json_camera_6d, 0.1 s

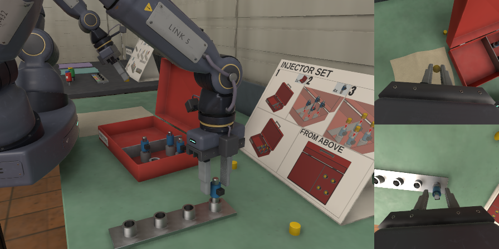R 57 119 612, 1 94 33, 81 -20 55, 42. L -230 -180 1128, 51 80 31, 7 33 -94, 18. Base. Camera 382, -1 -94 -33
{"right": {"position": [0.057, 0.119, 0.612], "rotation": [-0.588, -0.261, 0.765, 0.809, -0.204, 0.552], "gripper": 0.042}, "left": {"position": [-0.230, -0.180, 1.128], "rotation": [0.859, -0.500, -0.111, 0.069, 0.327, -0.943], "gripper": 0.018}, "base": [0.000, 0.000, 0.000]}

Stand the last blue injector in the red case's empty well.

{"right": {"position": [0.057, 0.128, 0.615], "rotation": [-0.588, -0.261, 0.766, 0.809, -0.204, 0.552], "gripper": 0.042}, "left": {"position": [-0.230, -0.180, 1.128], "rotation": [0.859, -0.500, -0.111, 0.069, 0.327, -0.943], "gripper": 0.010}, "base": [0.000, 0.000, 0.000]}
